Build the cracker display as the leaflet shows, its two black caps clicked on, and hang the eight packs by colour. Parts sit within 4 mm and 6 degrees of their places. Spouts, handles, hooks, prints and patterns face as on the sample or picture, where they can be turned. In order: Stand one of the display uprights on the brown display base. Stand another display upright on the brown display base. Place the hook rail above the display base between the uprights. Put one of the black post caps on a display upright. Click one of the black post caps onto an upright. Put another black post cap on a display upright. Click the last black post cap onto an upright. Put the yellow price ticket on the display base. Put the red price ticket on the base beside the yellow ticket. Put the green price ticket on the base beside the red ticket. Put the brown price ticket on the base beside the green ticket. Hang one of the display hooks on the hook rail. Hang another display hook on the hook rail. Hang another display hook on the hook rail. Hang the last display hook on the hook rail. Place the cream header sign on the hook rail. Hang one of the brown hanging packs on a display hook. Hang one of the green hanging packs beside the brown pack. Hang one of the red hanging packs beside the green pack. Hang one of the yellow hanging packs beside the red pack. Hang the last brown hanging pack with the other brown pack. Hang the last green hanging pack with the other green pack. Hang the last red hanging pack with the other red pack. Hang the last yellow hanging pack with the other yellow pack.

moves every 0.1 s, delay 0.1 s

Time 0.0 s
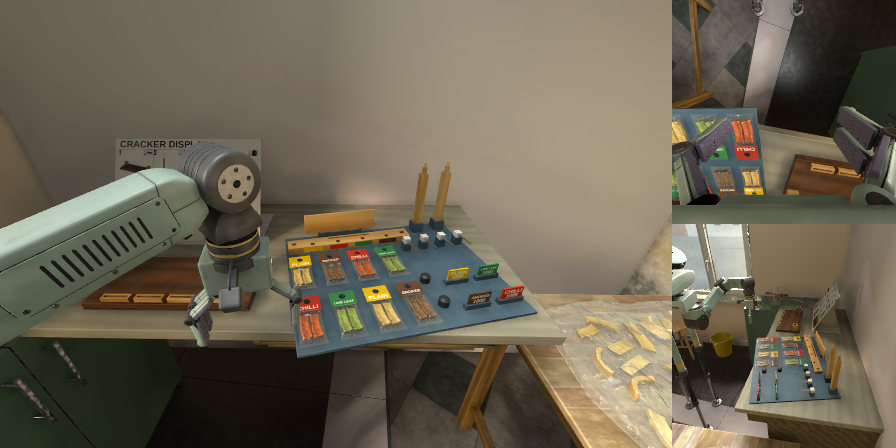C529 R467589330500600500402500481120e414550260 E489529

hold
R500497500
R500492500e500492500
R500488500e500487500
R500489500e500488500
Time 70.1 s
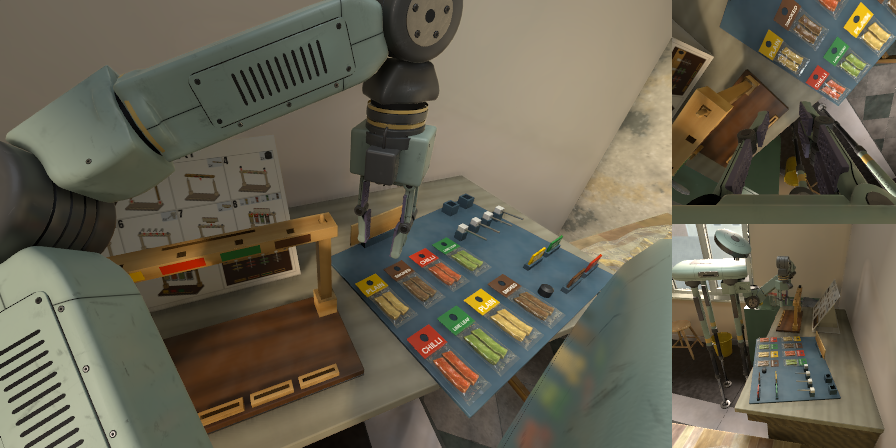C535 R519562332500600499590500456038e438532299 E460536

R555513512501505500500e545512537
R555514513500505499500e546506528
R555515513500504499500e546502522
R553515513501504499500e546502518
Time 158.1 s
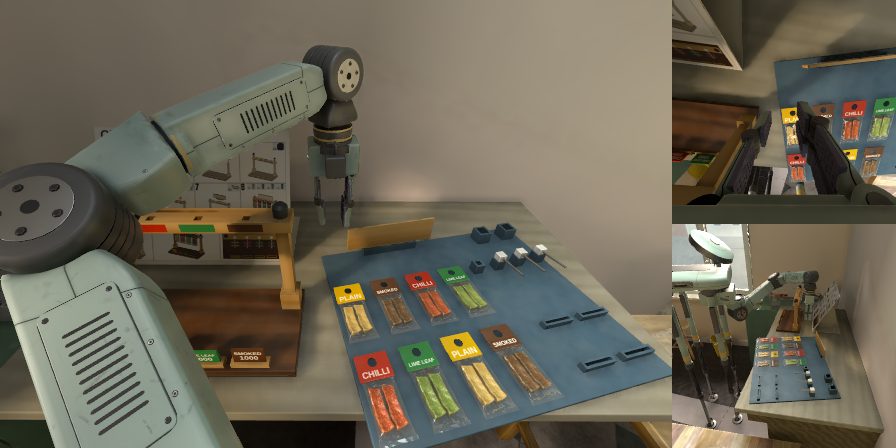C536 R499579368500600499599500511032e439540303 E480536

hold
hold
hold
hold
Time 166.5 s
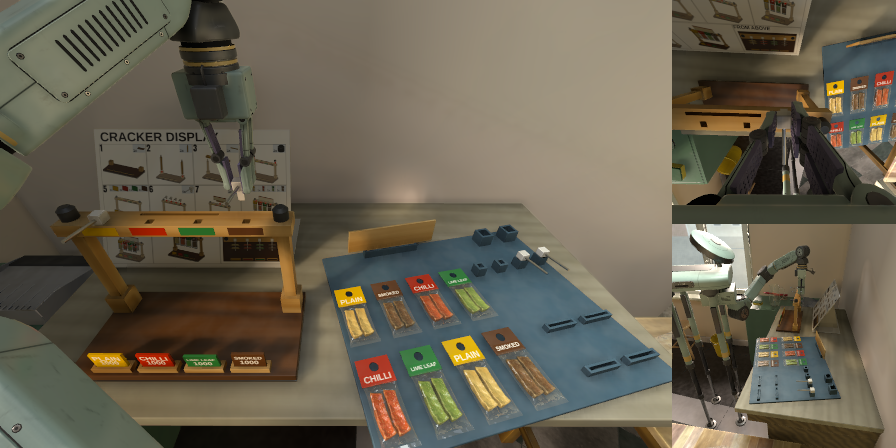C535 R462550352500600501600500503018e425533279 E480536

R447502487499501501500e491500474
R451502488499502501500e493500478
R458502490e495500483
R468502492e496501487
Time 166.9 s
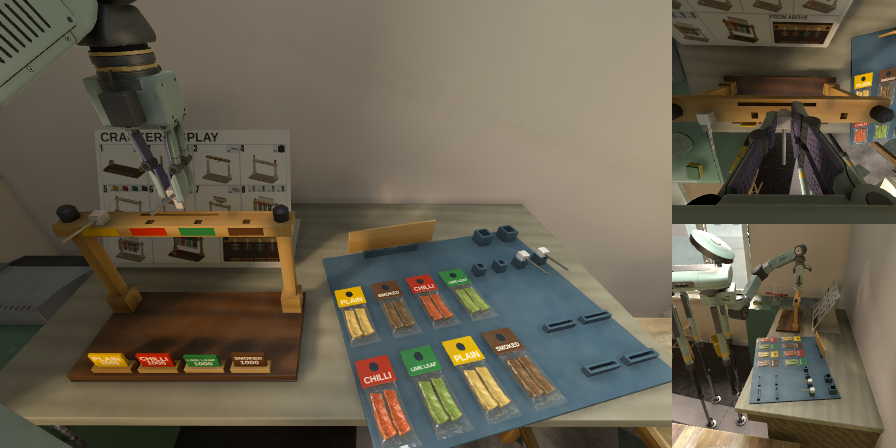C535 R437551347501600500600499500018e421533268 E480536

R481504496e497502492
R492506499
R498505500
hold
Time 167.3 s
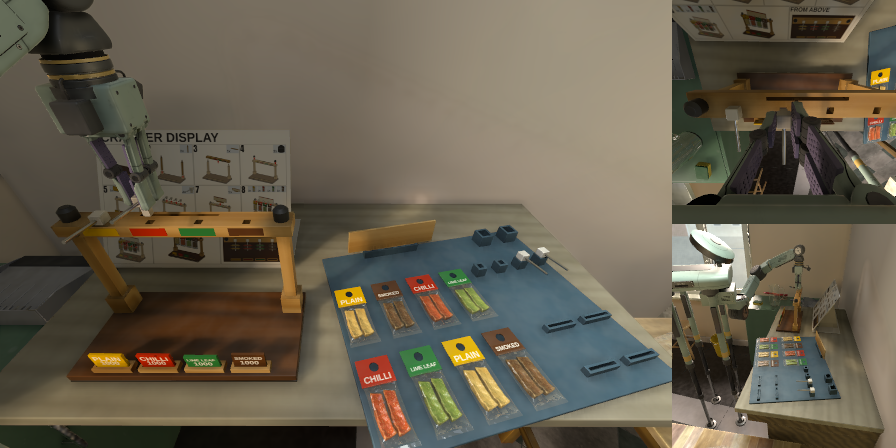C535 R428553344500600500600500500018e420534265 E480536

R500500500
hold
R500500500
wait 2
R500503498500501500500
R500507497
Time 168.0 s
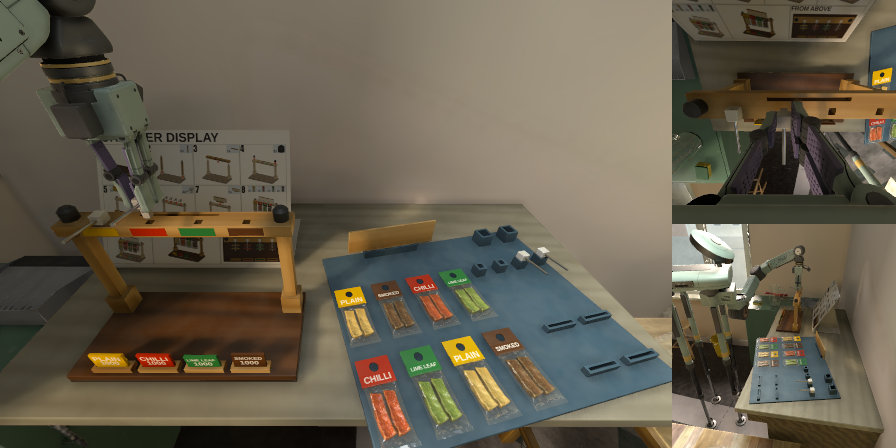C535 R428553344500600500600500500018e419534264 E480536

R500511497
R500513499
R500512500
R500509500
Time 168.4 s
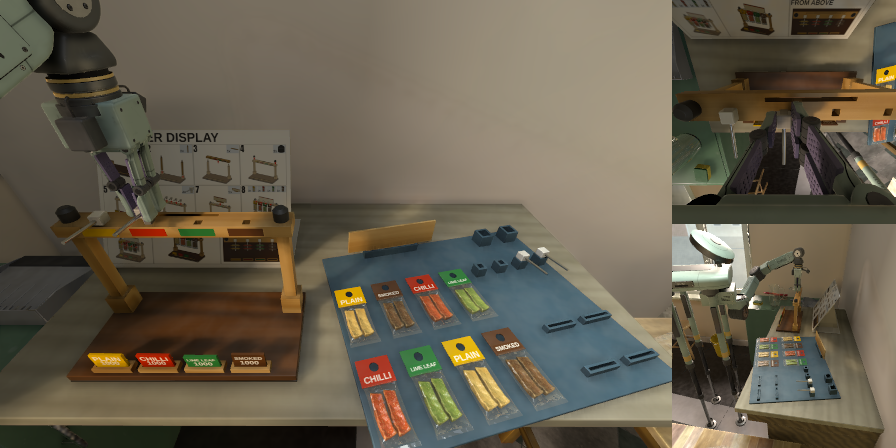C535 R428557343500600500600500499018e418536263 E480536

hold
hold
hold
hold
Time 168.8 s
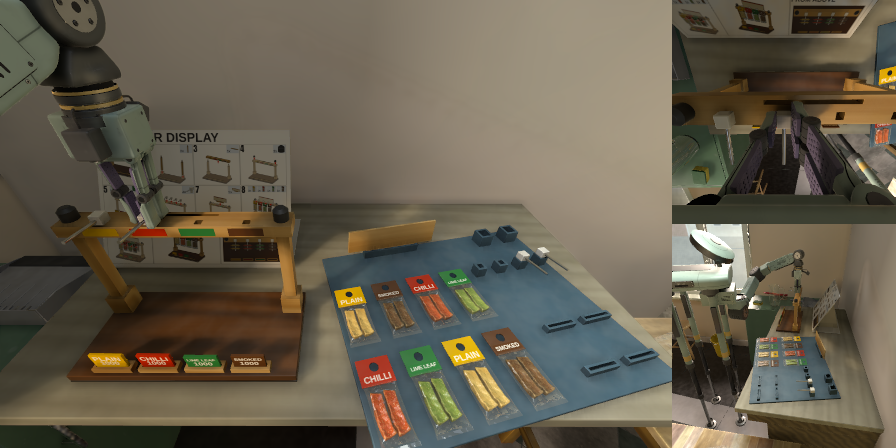C535 R428560343500600500600500499018e417537262 E480536

R500500500500500500511
hold
hold
hold
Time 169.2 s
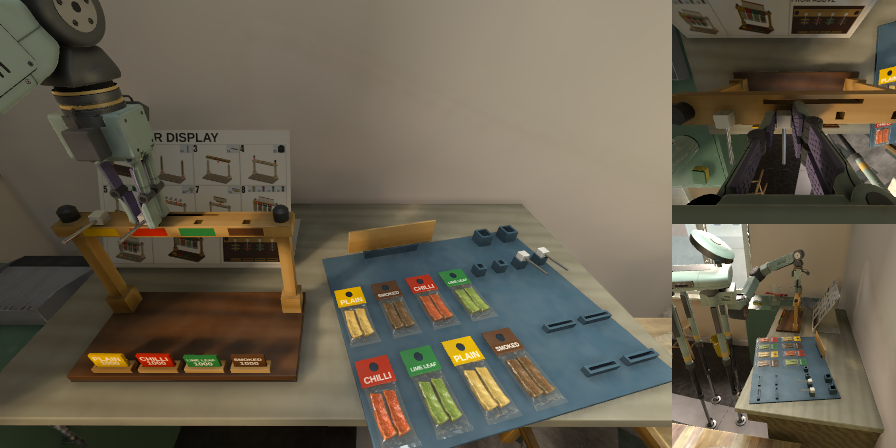C535 R428560343500600500600500499024e417537262 E480536

hold
hold
hold
hold
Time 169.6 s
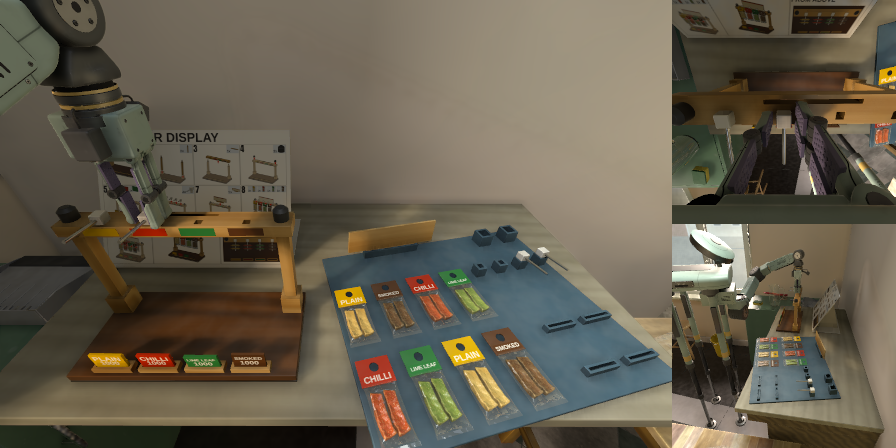C535 R428560343500600500600500499029e417537262 E480536

R500493500
R501486500
R506483500
R513485500500499500503
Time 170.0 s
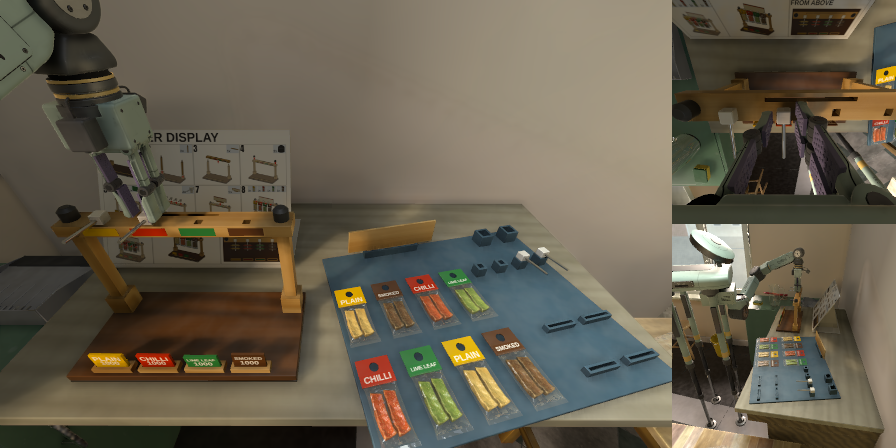C535 R428556343500600500600500499029e418536263 E480536

R526490501
R539495501500498500500
R549497500
R554497500500498500500
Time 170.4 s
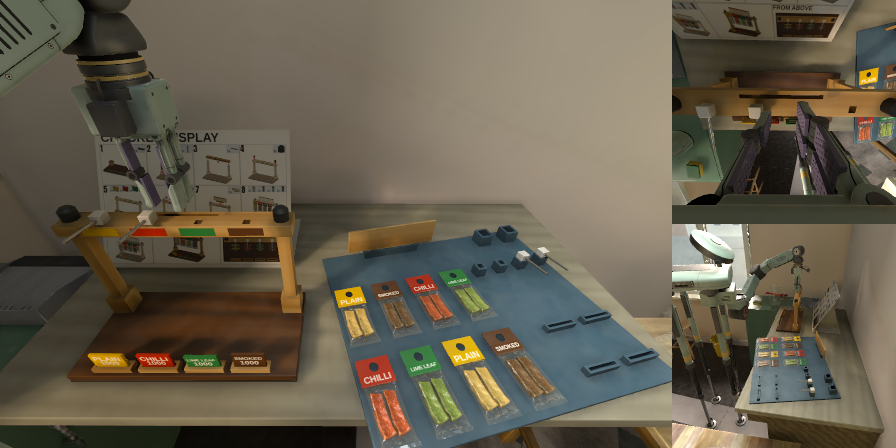C535 R441552344500600501600500501032e421532264 E480536

R557496500500498499500e510492515
R558497501500498499500e509497522
R557497501500498499500e510500527
R555498502500497500500e512500529
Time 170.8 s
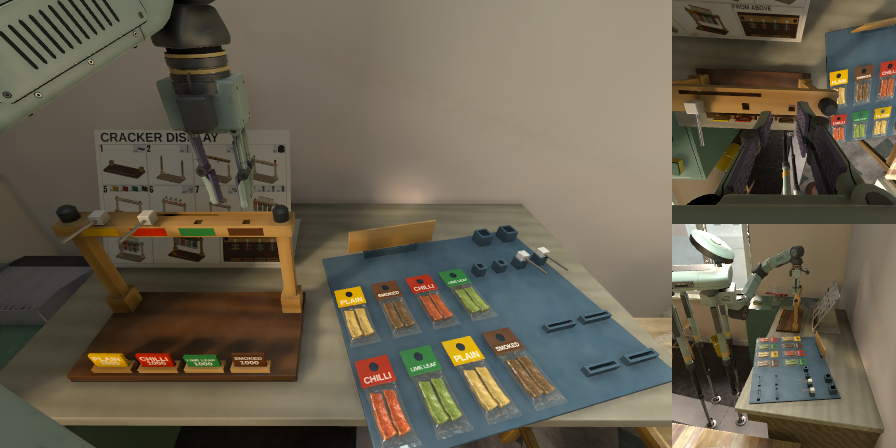C535 R465551344500600501600500504032e425528270 E480536

R556499503e514500532
R557501504500498499500e517500535
R557502505500498499500e520501536
R555504506500498499500e523502536
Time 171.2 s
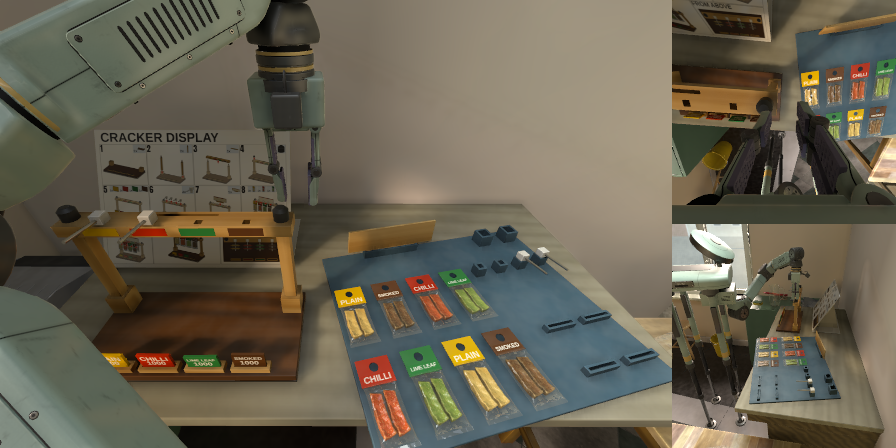C535 R489551345500600501600500507032e431528284 E480536

R556505508500498499500e527502537
R555507509500498500500e530502536
R555509510500498500500e533502534
R555510511500498499500e535502531
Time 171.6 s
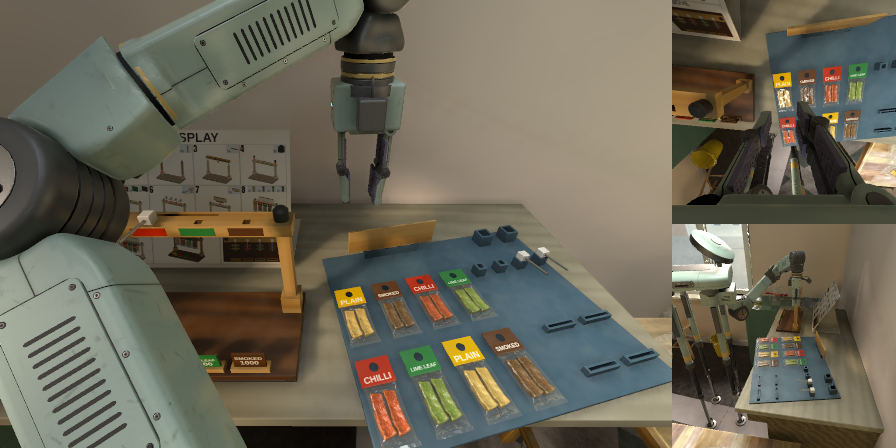C535 R512553348499600500599501510032e443528299 E480536

R554511513501498499500e537509534
R552512513501498499500e538513534
R552515515501498499500e540510529
R553516516501498500500e543505523
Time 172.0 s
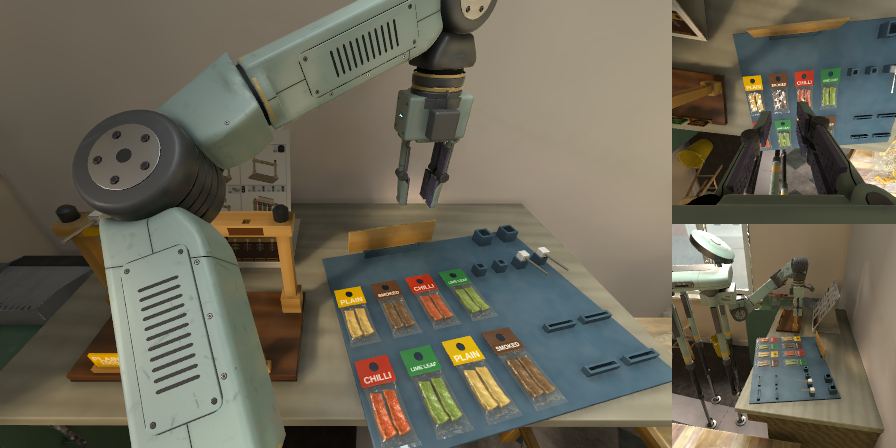C535 R535558353500600500599500513032e459531313 E480536

R552515515501498500500
R552515515
R551516516501498499500
R551516517
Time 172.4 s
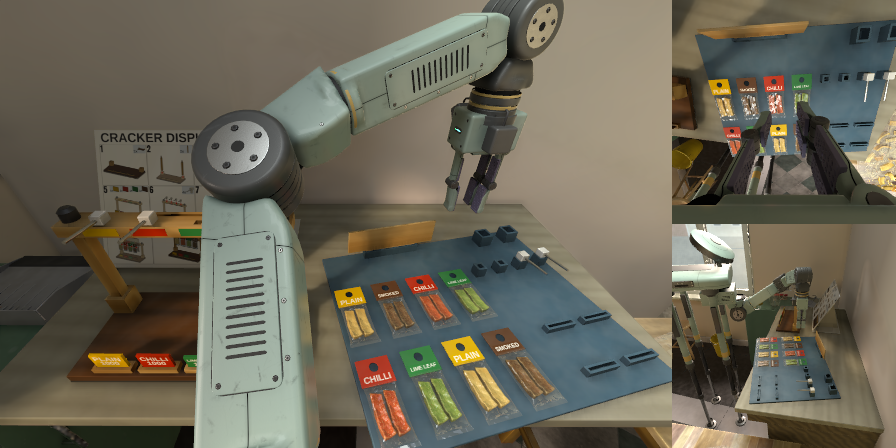C535 R557565360499600500599500516032e478534322 E480536

R551519517501498499500
R549521516
R548524516501498499500
R547526517
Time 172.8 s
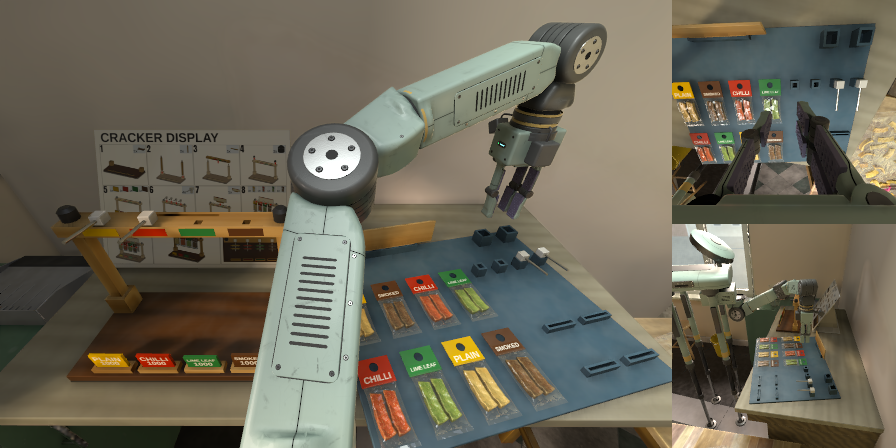C535 R579573366500600500598500518032e500538326 E480536

R546530517501499500500
R544531516501499500500
R542533516
R538533515501499499500
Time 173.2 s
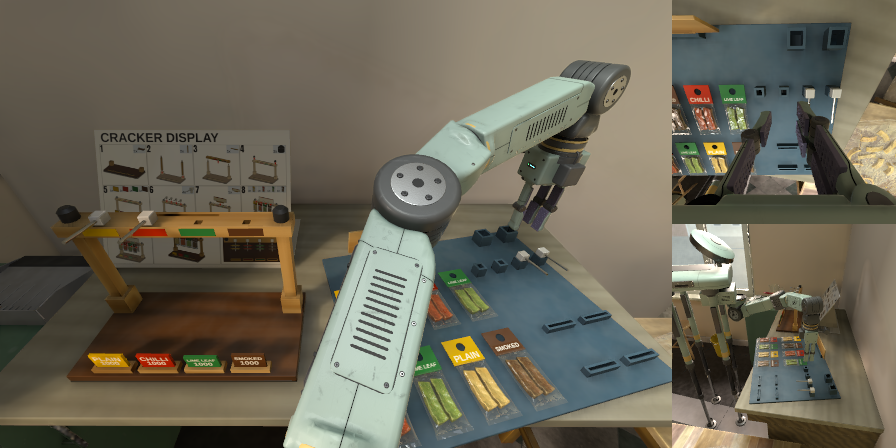C535 R598585372500600500598500521032e523547325 E480536

R527532512
R515529508
R505522505
R501516502
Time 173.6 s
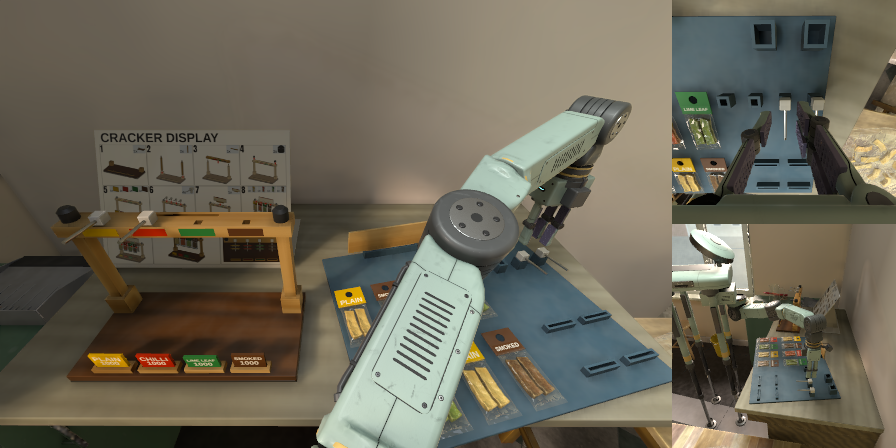C535 R609598376500600501598500521032e539556321 E480536

R499507501
hold
R500500501
hold
hold
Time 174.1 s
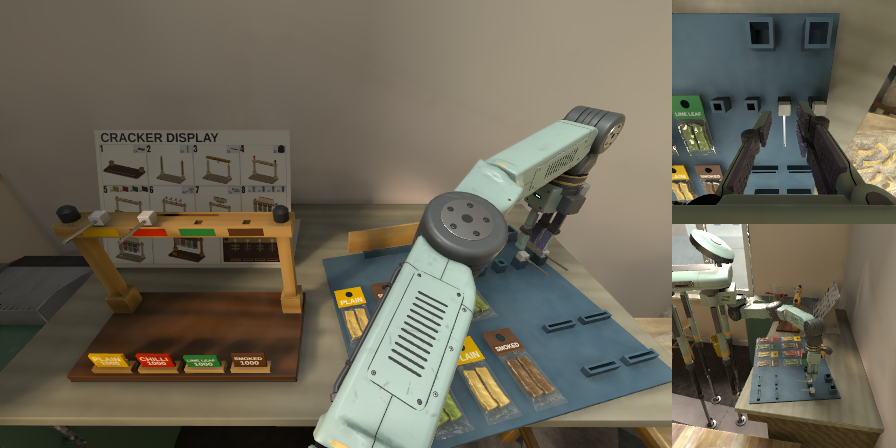C535 R609601376500600501598499521032e537557323 E480536

hold
R500505500
R501510501499500501500
R500516501
R501519500
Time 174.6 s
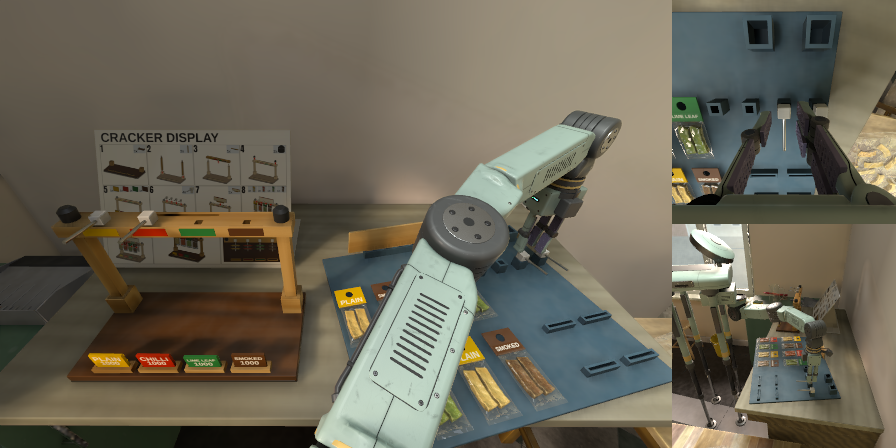C535 R609604377500600500598500521032e538559322 E480536

R499516501
R500511500
hold
R500502500
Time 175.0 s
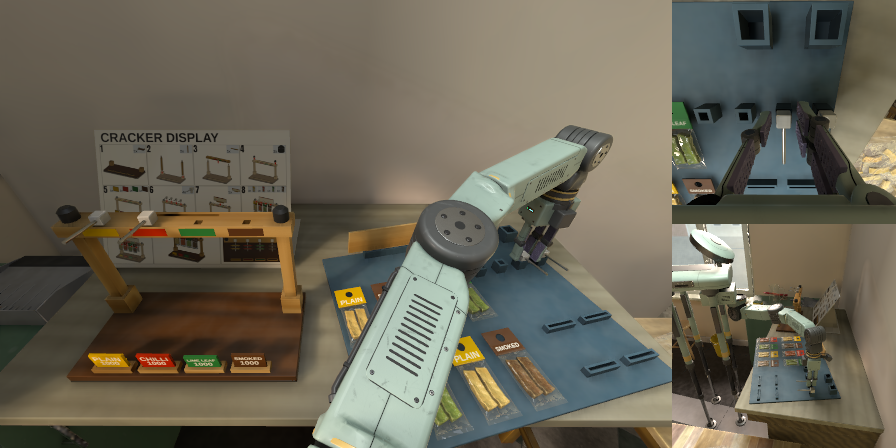C535 R609610377499600500598500521032e537561324 E480536

hold
R500500500500500500476
hold
hold
hold
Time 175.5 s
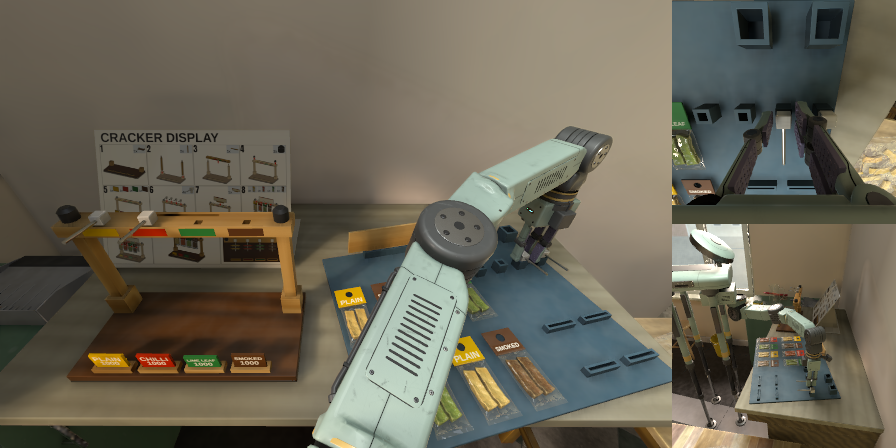C535 R609610377499600500598500521025e536562324 E480536

hold
hold
hold
hold
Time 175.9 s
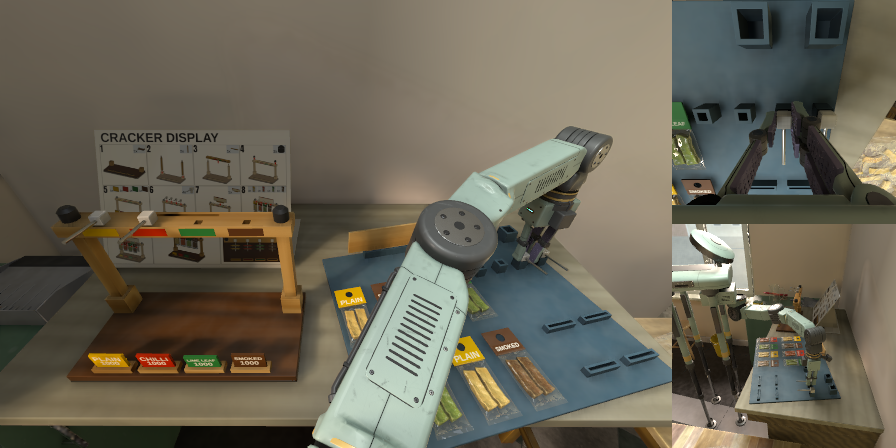C535 R609610377499600500598500521018e536562324 E480536

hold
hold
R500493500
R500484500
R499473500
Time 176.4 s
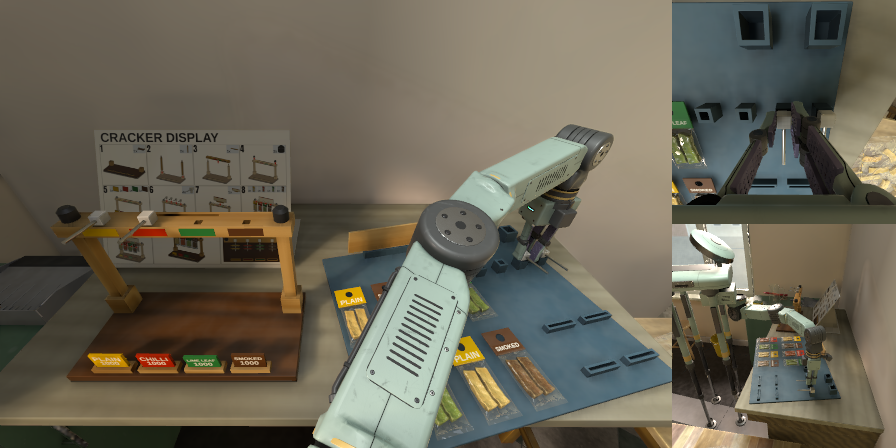C535 R609608377500600500598500521018e537561324 E480536

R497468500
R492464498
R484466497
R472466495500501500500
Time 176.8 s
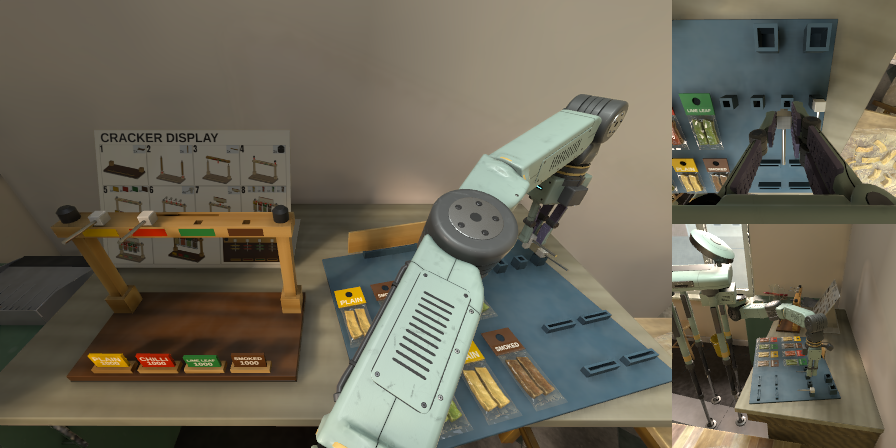C535 R606595376500600501598500521018e539556321 E480536

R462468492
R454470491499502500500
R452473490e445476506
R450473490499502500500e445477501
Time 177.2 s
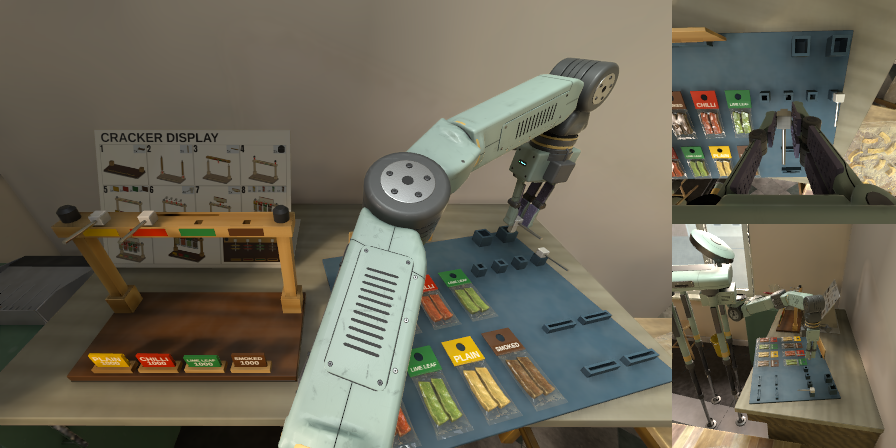C535 R590582373500600501598500519018e520546326 E480536

R450473489
R450475489500502500500
R449477490500502500500
R449479490500502500500e453496496
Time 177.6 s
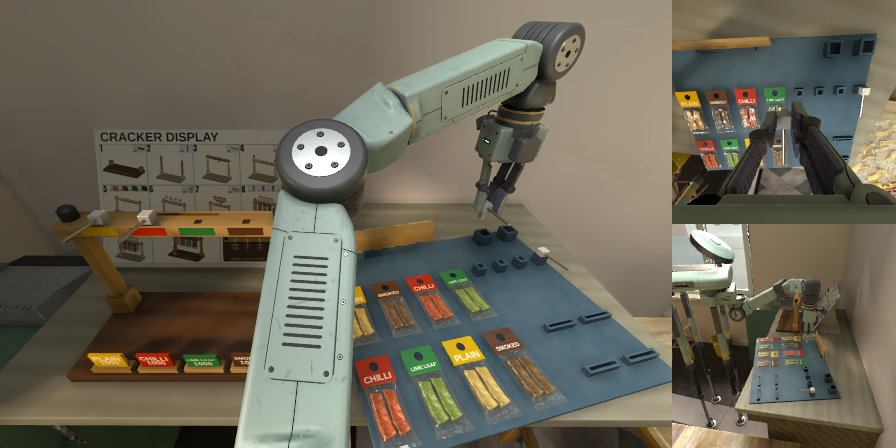C535 R572572369500600502599499517018e497537325 E480536

R448479490501502500500e453500495
R447481490501502500500
R447482489502502500500
R447484489502502500500
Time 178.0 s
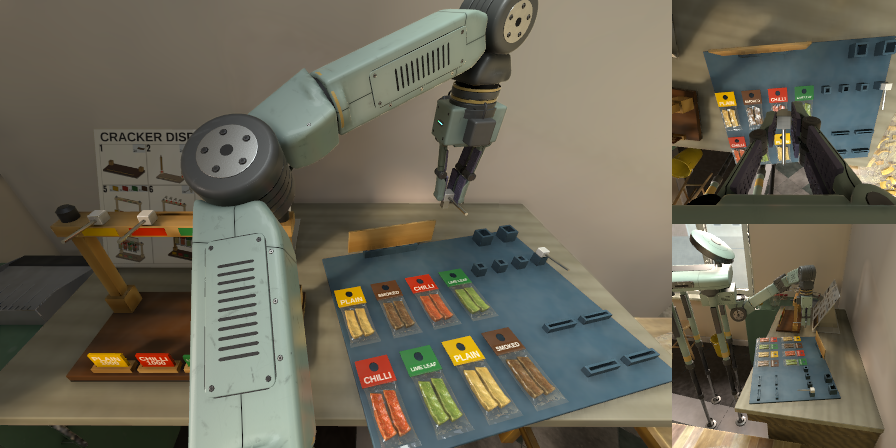C535 R547562364501600504599498514018e476534322 E480536

R447486490502502500500
R445486490502502499500
R446487489503502499500
R446488489503502499500e459506477
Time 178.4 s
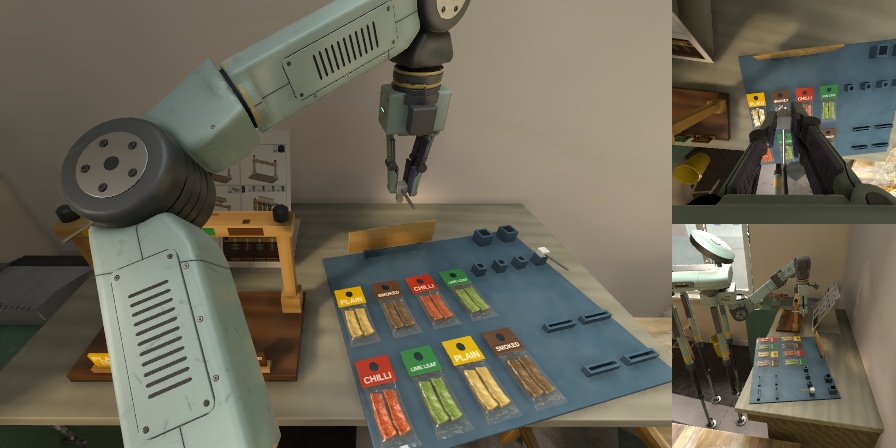C535 R525556360502600509599497511018e456533313 E480536

R446488490503502500500
R446487490503502500500e464503470
R446487490503502499500e466503467
R446487489503502499500e469507469
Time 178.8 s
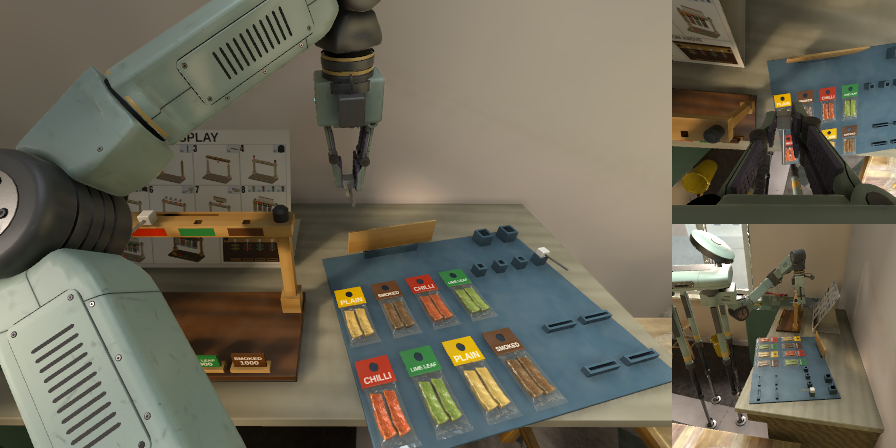C535 R505551356503599514600496508018e439535301 E480536

R446488490503502499500e472510472
R446487490503501500500e475508471
R446487489503501500500e477505468
R446488489503502500500e480500463
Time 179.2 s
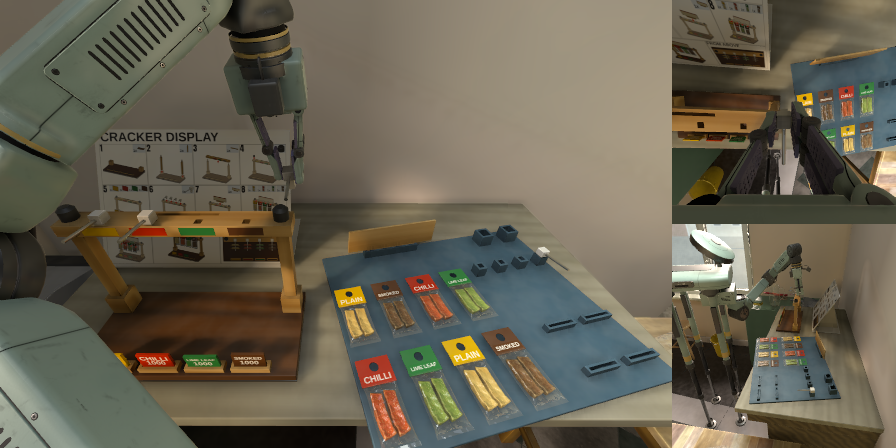C535 R479545351506598519600493505018e427538288 E480536

R448492490501502500500e485498464
R450502489495502502500e490498472
R454514489490502504500e496493477
R462521491487502505500e501487480
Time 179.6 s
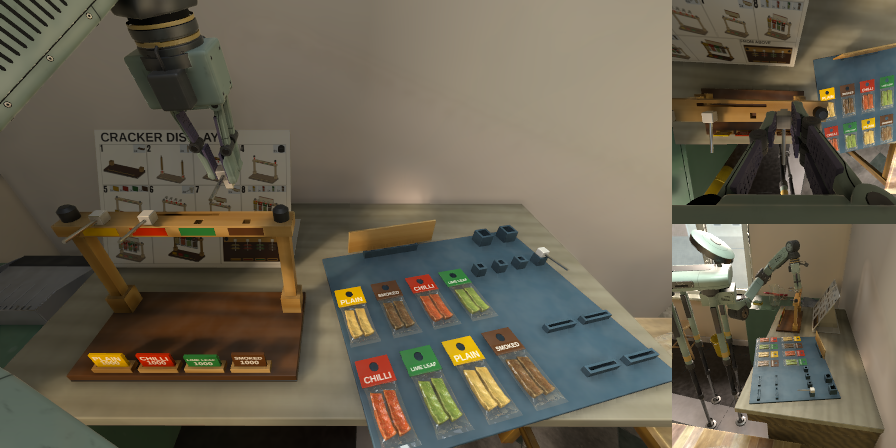C535 R457544346505599516600494502018e420538274 E480536

R472522493487502505500e505485486
R484518496491501504500e504491493
R492513498
R498507499
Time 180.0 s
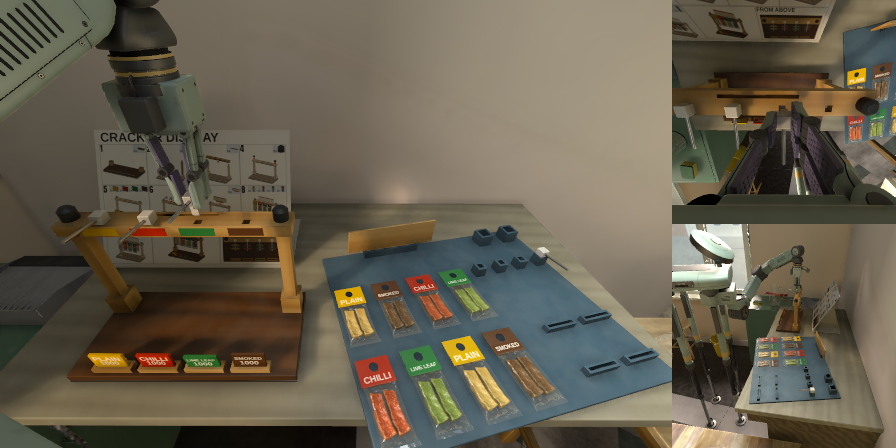C535 R447552344500600501600500500018e420534268 E480536

R500502500500500500500
R500500500
hold
hold
R500504500499500500500
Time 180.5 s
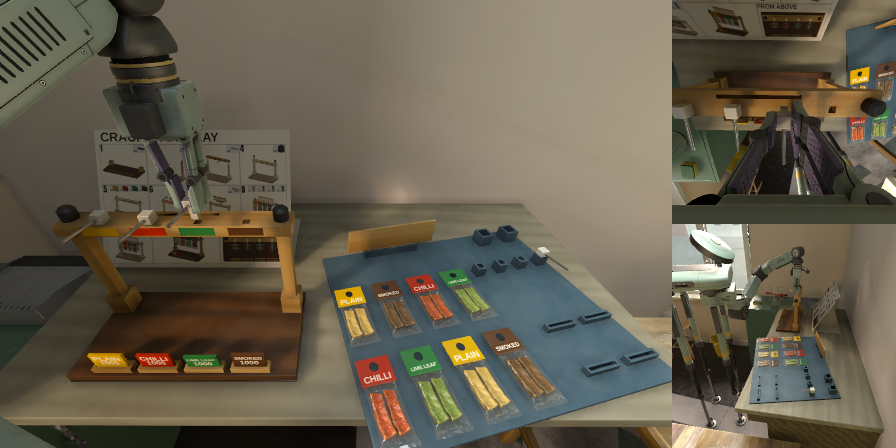C535 R446553343500600500600500500018e420534268 E480536

R500508500
R500512500
R500513500
R500511500
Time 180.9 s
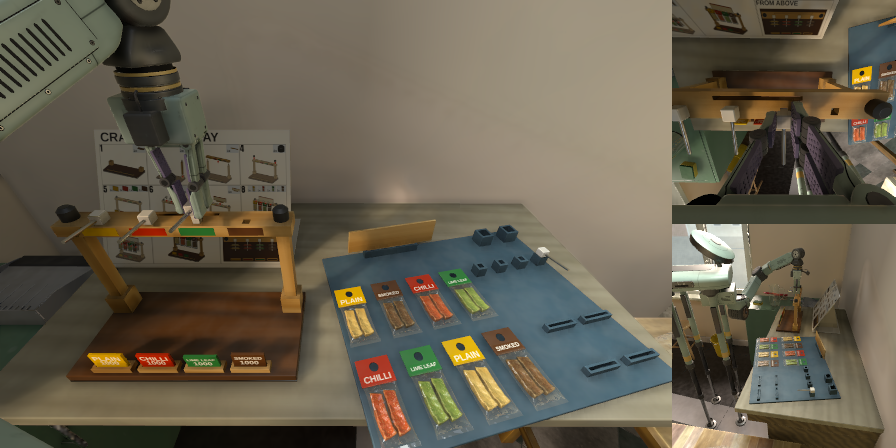C535 R447556343500600500600500500018e419535268 E480536

R500508500
R500504500
hold
hold
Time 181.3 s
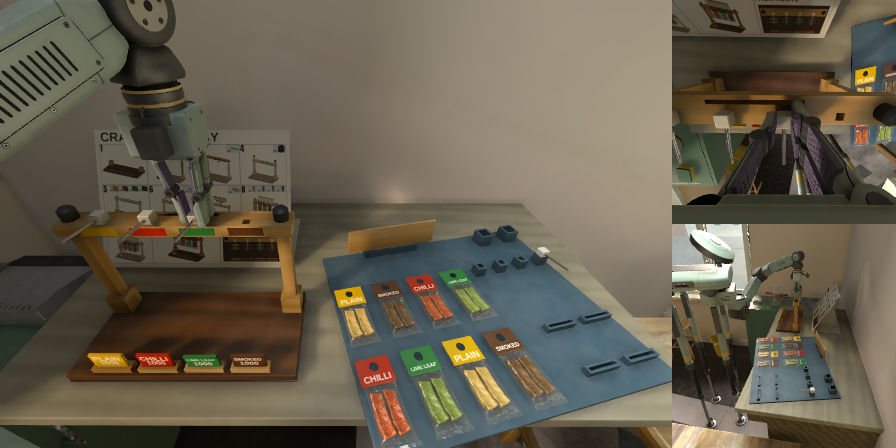C535 R447560343500600500600500500018e418537267 E480536

R500500500500500500511
hold
hold
hold
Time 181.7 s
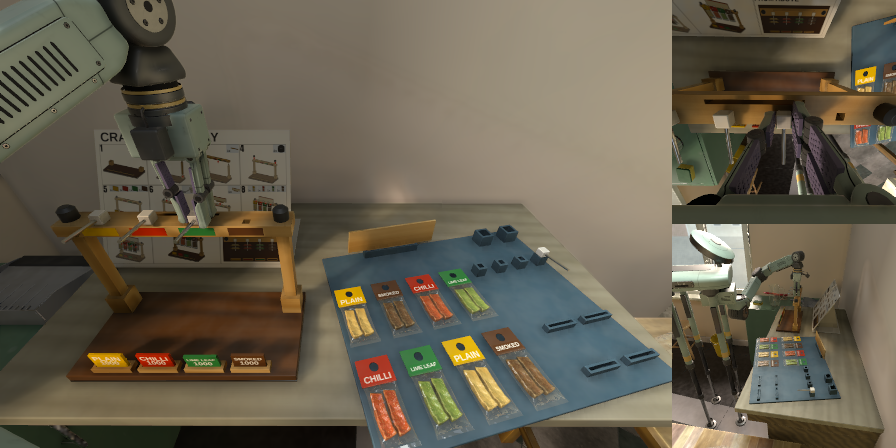C535 R447560343500600500600500500025e418537267 E480536

hold
hold
R500493500
R501486500
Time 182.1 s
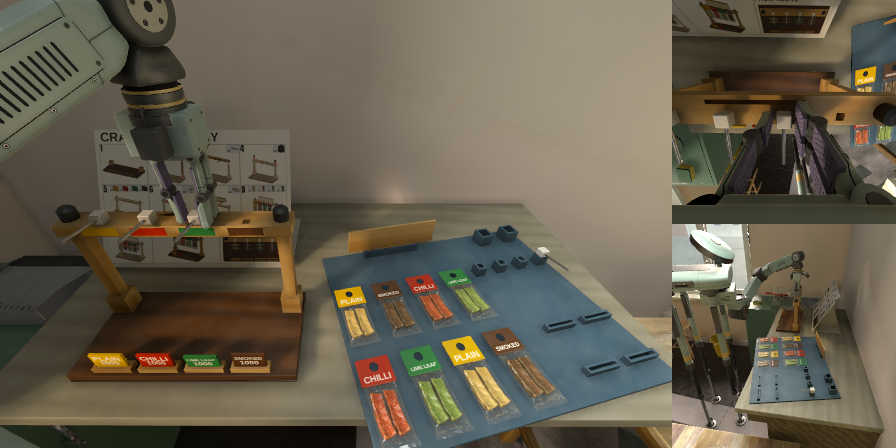C535 R447560343500600500600500500029e418537267 E480536

R505484498
R511487495500500500503
R522491489500499500500
R533494483500498500500
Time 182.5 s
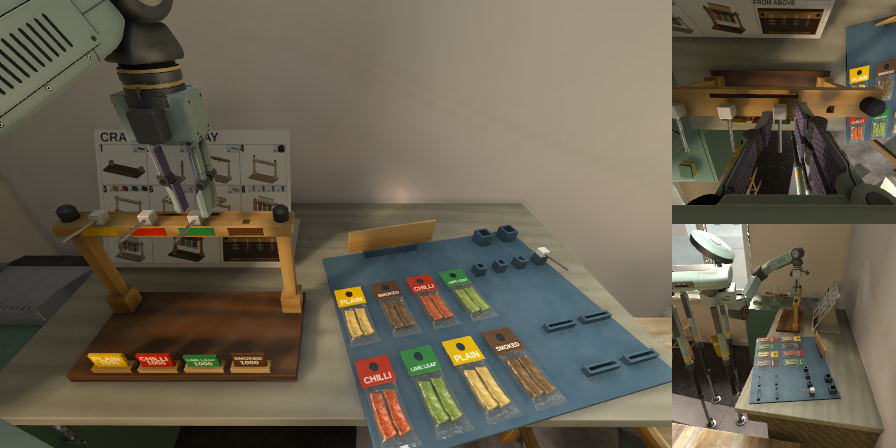C535 R449554343500600500600500500029e420534268 E480536

R544496479500498500500
R550497479500498500500
R553501486500497500500e510488507
R554505496500497499500e510495522
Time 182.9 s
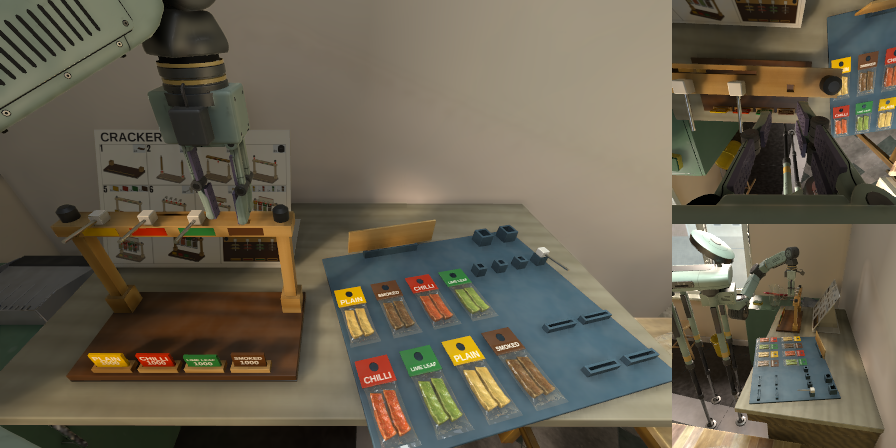C535 R466552335499600500600501503032e423529265 E480536

R554510506499498499500e512500535
R551514515499498499500e515503542
R548518523500498499500e516511550
R544521528501498499500e517518554
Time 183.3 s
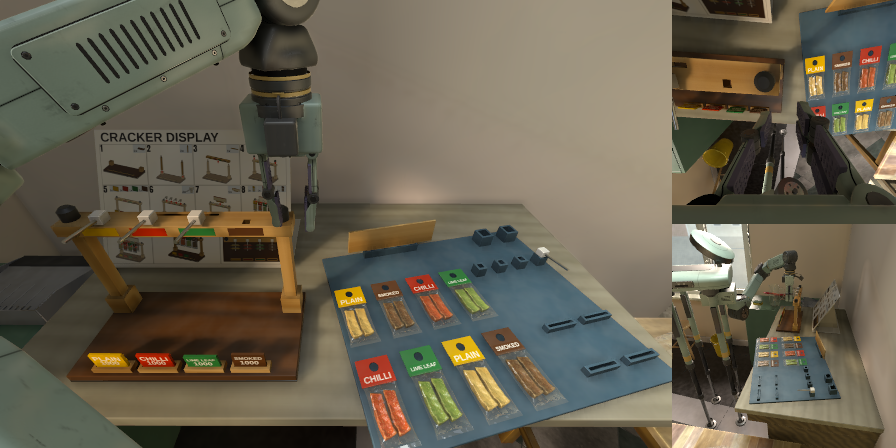C535 R488556336499600499600501507032e428528278 E480536

R538525532500498499500e519521552
R534528535e521515543
R532529537501499500500e523511535
R529527535501499500500
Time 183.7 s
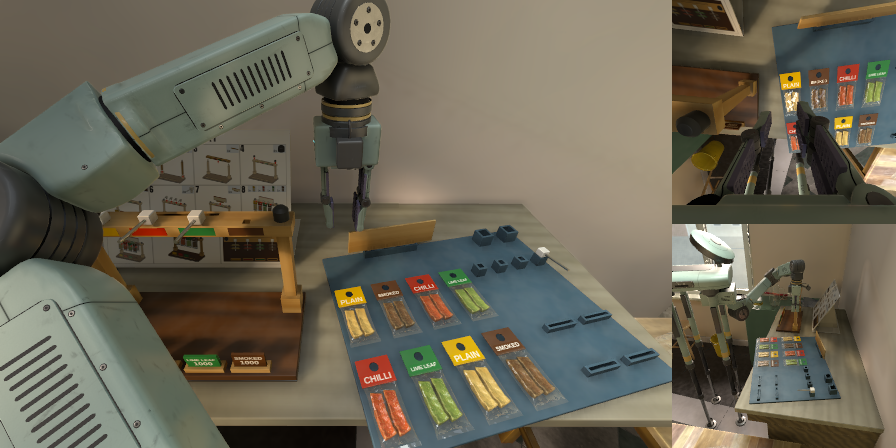C535 R505566349500600499600500509032e437535299 E480536

R525524531
R521520526501499499500
R514514518
R508508511
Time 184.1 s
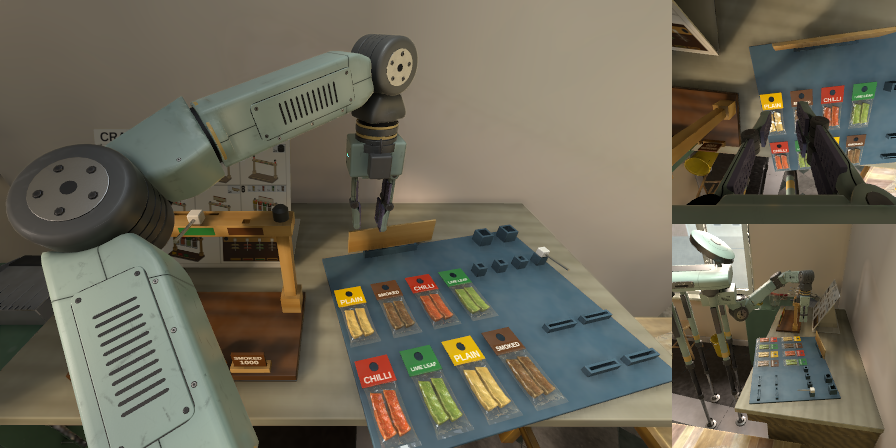C535 R515575360499600499599501510032e446538310 E480536

R504504506
hold
hold
R499500500
